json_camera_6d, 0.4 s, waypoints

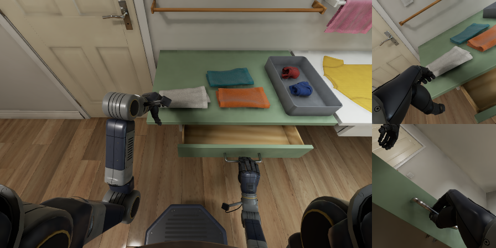R 249 167 700, 0 -67 74, -1 -74 -67, 0, tips 15 43 123, 17 54 125, 5 52 124, -13 57 121, -28 59 109. L -103 -43 610, 21 49 85, 0 87 -50, 72, tips 15 -3 125, 21 -91 126, 4 -91 125, -13 -91 122, -28 -92 108. Base. Head 0 55. Camera 1380, 0 -57 -82
{"right": {"position": [0.249, 0.167, 0.700], "rotation": [-1.000, 0.002, 0.008, -0.007, -0.743, -0.670], "gripper": 0.000, "thumb": [0.015, 0.043, 0.123], "index": [0.017, 0.054, 0.125], "middle": [0.005, 0.052, 0.124], "ring": [-0.013, 0.057, 0.121], "little": [-0.028, 0.059, 0.109]}, "left": {"position": [-0.103, -0.043, 0.610], "rotation": [0.979, -0.101, -0.179, -0.002, 0.866, -0.500], "gripper": 0.072, "thumb": [0.015, -0.003, 0.125], "index": [0.021, -0.091, 0.126], "middle": [0.004, -0.091, 0.125], "ring": [-0.013, -0.091, 0.122], "little": [-0.028, -0.092, 0.108]}, "base": [0.000, 0.000, 0.000], "head": [0.000, 0.961]}

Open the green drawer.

{"right": {"position": [0.250, 0.230, 0.655], "rotation": [-1.000, -0.004, -0.002, 0.004, -0.741, -0.671], "gripper": 0.000, "thumb": [0.019, 0.070, 0.108], "index": [0.019, 0.038, 0.118], "middle": [0.005, 0.047, 0.121], "ring": [-0.012, 0.053, 0.120], "little": [-0.027, 0.055, 0.108]}, "left": {"position": [-0.102, -0.043, 0.609], "rotation": [0.979, -0.101, -0.179, -0.002, 0.866, -0.500], "gripper": 0.073, "thumb": [0.015, -0.004, 0.125], "index": [0.021, -0.090, 0.126], "middle": [0.004, -0.091, 0.125], "ring": [-0.013, -0.090, 0.122], "little": [-0.027, -0.093, 0.108]}, "base": [0.000, 0.000, 0.000], "head": [0.000, 0.961]}
